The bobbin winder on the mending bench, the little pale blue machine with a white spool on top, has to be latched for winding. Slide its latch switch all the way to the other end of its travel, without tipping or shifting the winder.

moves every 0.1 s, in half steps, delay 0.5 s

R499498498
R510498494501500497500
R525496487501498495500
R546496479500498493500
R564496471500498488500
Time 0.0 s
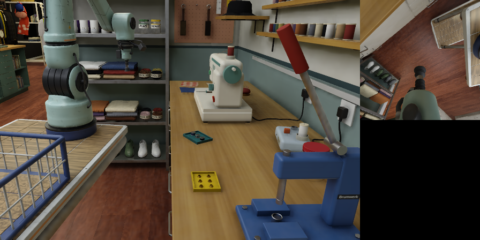C519 R442548556501600500469500405040e405442491

R580498466500496484500
R590498460501496483500
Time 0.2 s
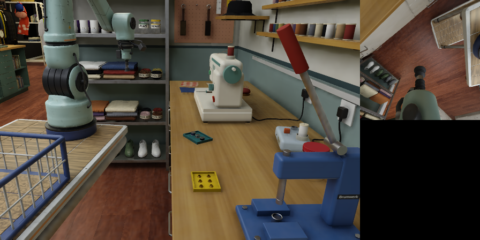C519 R443548556501600500469501405040e405442491

R595500459501496483500
R596500458500496481500
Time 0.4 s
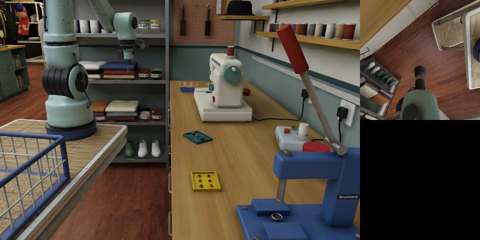C519 R446548554503600501470502405040e405442491

R596502458500496481500
R596504458500498481500
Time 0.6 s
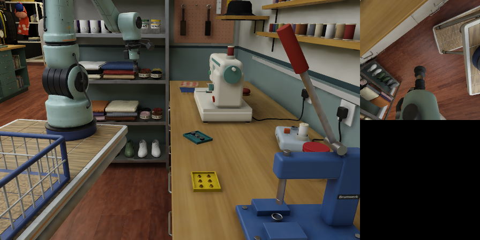C519 R454548551508600501471503404040e405442491

R596506458502498480500
R595508459502496480500
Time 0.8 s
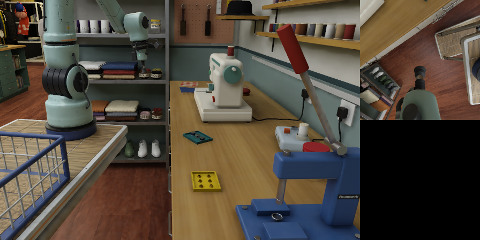C519 R465548547514599501472505404040e407442491

R595508459500496481500
R596510458500496481500
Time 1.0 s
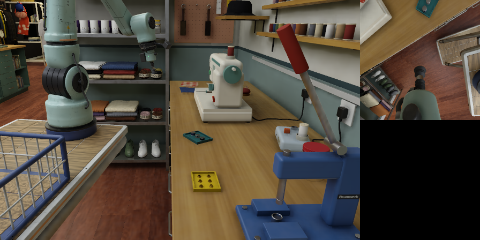C519 R476548542521598501474507404040e408442492

R596512458500496481500
R594512458500496481500
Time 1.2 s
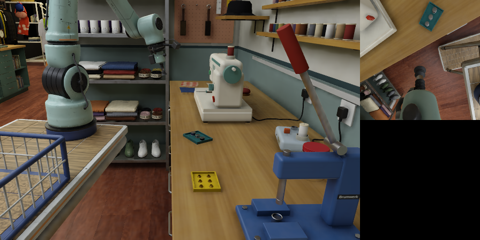C519 R486549538527596502476509403040e411442495

R595514459500496481500
R595516459501498483500
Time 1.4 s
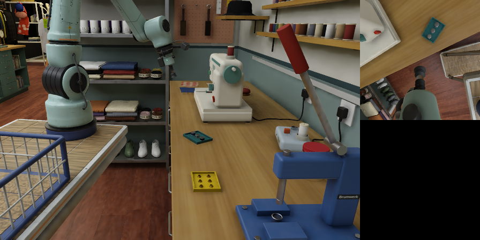C519 R497550534534594503478511403040e414443498

R595518459502498487500
R595518459501498490500
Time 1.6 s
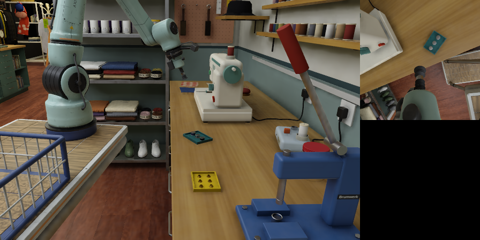C519 R508552529540592503480512403040e419444502

R594520458
R590522460
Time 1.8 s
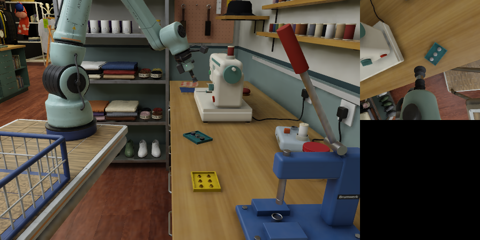C519 R518553525546589504483513402040e424446506

R592524459
R591526461
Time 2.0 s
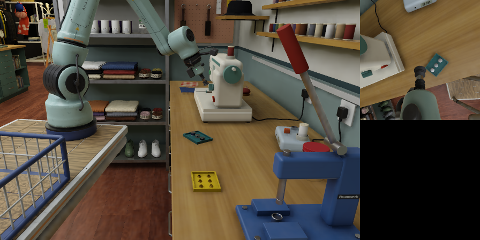C519 R529556520551586504484514402040e431449510

R590528460
R588530461
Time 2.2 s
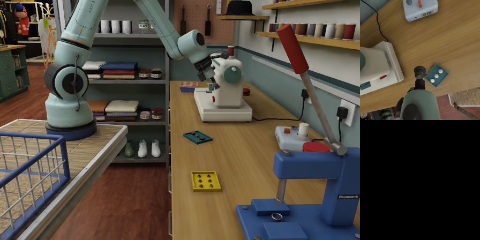C519 R540558516553585505485515402040e440452511

R588534464
R586538465
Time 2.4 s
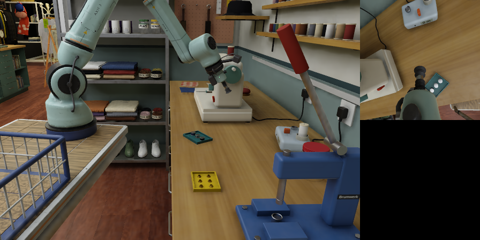C519 R550561512553585505485515402040e449455507

R576540468
R565538472
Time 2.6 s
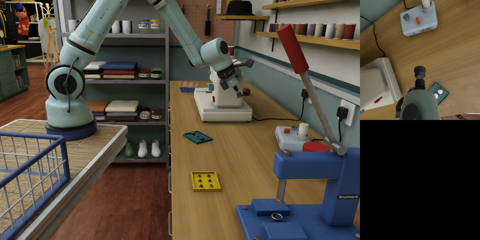C519 R560564508553585505485515402040e459460503

R547532481
R529526487
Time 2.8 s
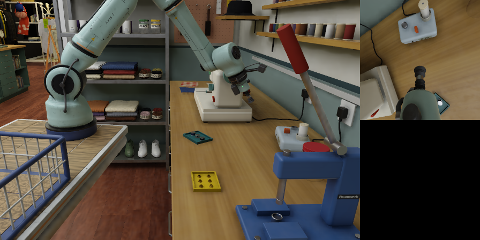C519 R570568503553585505485515402040e468465497

R515516493
R504506495
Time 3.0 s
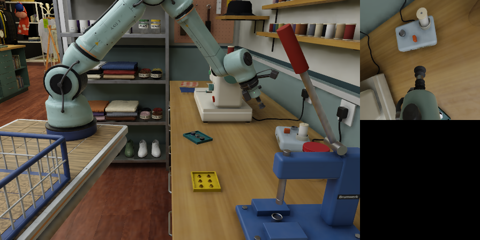C519 R580573499553585505485515402040e476472492

R499500498
hold
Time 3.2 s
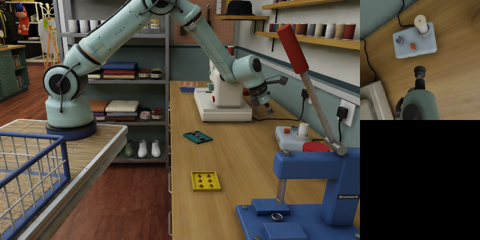C519 R587577497553585505485515402040e482478488

hold
hold
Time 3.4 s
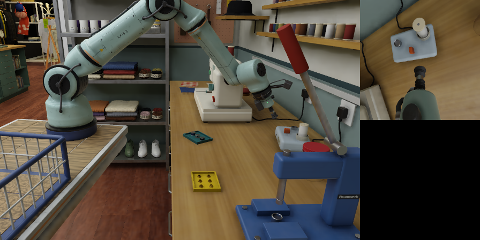C519 R590580496553585505485515402040e485482486

hold
R496496498
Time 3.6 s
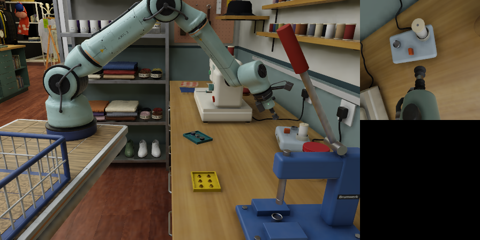C519 R590581496553584505485515402040e486483486

R495494499
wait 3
R511510498
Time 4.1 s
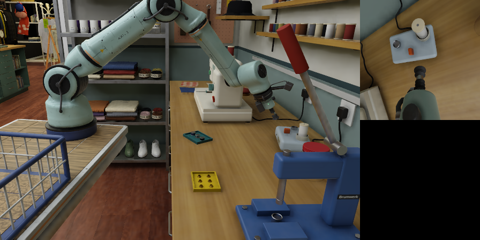C519 R590581496553584505485515402040e486483486

R524526497
R536538497
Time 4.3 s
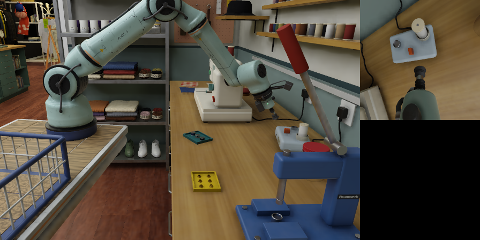C519 R590580496553584505485515402040e486483486

R539544500
R538542505
R532534506
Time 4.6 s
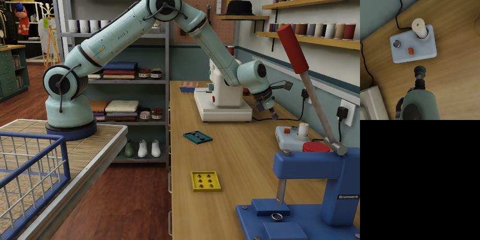C519 R590580496553584505485515402040e486483486

R523524507
R516514511
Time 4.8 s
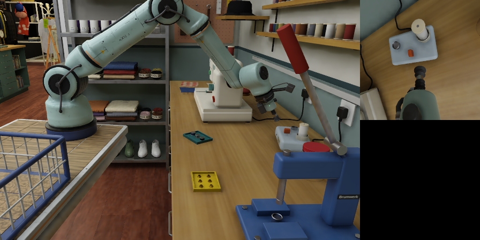C519 R593583496553584505485515402040e488487486

R509508515
R506502517
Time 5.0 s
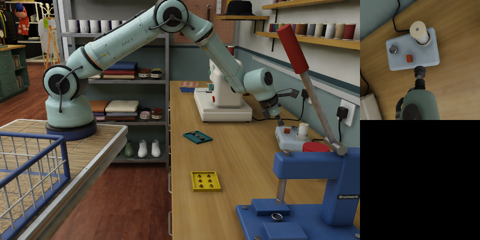C519 R597589496553584505485515402040e492493485

R503500517
R502500515
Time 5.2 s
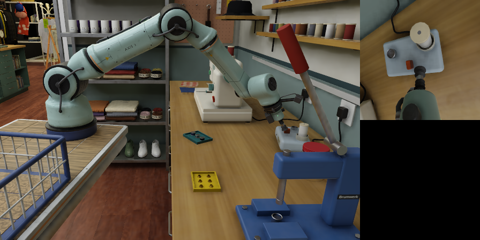C519 R601593497553585505485515402040e495498485

R503500512
R502498511
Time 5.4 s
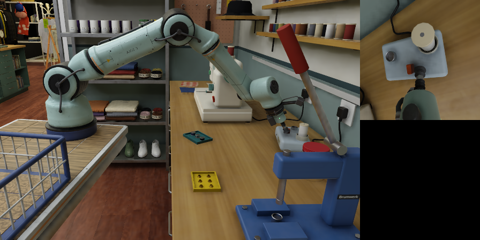C519 R603595498553584505485515402040e497501486

R501498509
R499498505
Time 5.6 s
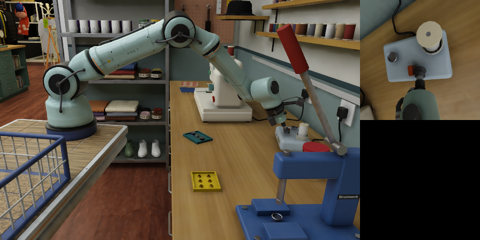C519 R604596500553584505485515402040e498503487

hold
hold
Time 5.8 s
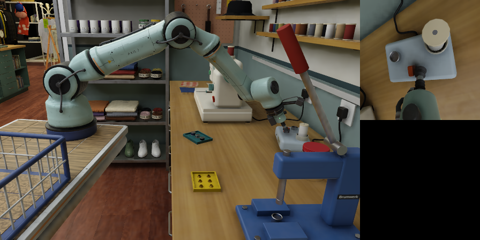C519 R605596502553584505485515402040e498503488

hold
R495492491
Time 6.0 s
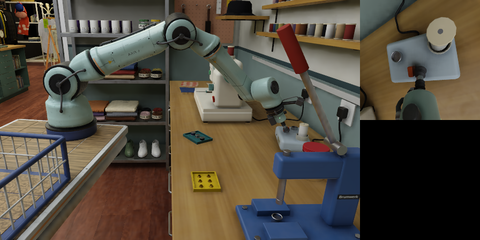C519 R605596503553584505485515402040e498504489

R491482485
R483466480
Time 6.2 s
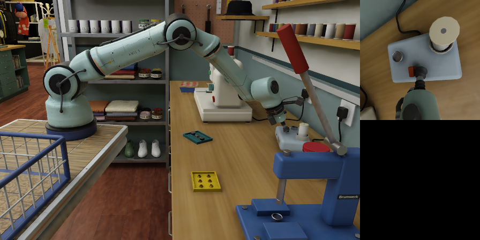C519 R605596503553584505485515402040e498504489

R477450481
R471436483
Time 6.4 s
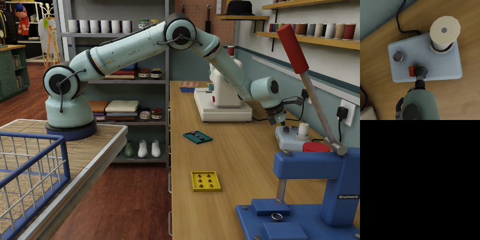C519 R605596504553584505485515402040e498504489

R467428485
R469430491
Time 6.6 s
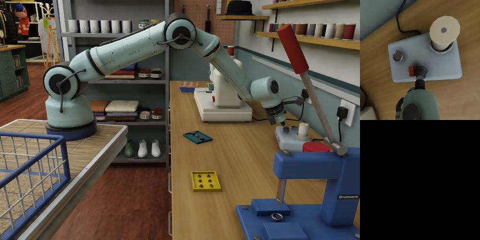C519 R605596503553584505485515402040e498504489

R473438493
R481454495
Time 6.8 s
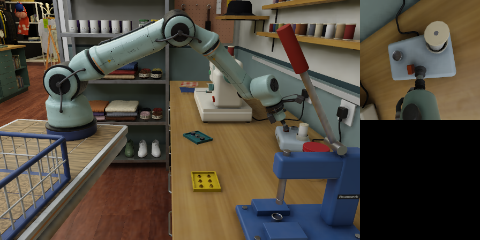C519 R603593501553584505485515402040e496500487

R486468497
hold
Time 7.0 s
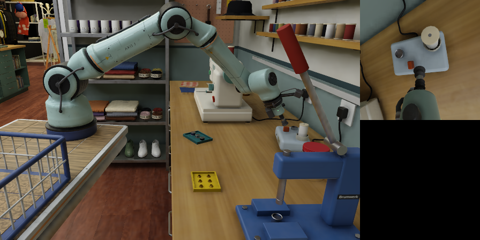C519 R601586499554584505485515402040e493494486

hold
R499498498
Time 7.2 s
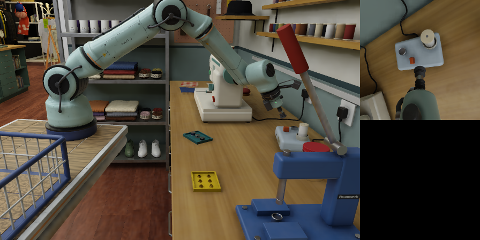C519 R597578498554584505485515402040e489488484

hold
hold
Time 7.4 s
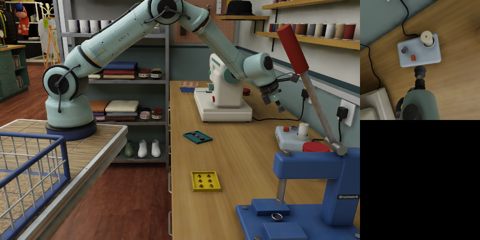C519 R595573498554584505485515402040e487484483

hold
hold
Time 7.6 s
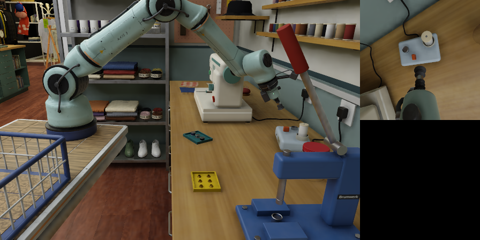C519 R594572498554584505485515402040e486483483

R498498497
hold
